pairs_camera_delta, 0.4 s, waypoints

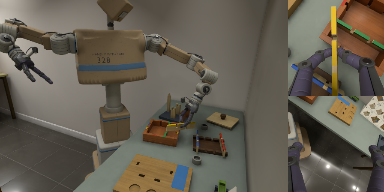R -467 -71 835, 70 72 1, 1 1 -100, 126, tips 0 -74 146, 0 74 147. L 209 161 1025, -50 86 10, -30 -28 91, 2, tips 0 7 145, 0 -11 146. Base. Camera 596, 1 -94 -33

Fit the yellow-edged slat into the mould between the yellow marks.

R: position x=+0 y=+0 z=+0 rotation rx=-0.1 ry=+0.0 rz=+0.0 | L: position x=-78 y=-6 z=+24 rotation rx=-1.3 ry=+24.5 rz=+7.7 grip=-2 thumb thumb_x=+0 thumb_y=-25 thumb_z=-15 index index_x=+0 index_y=+40 index_z=-28 | base forward=+0 left=+0 turn_left=+0.0
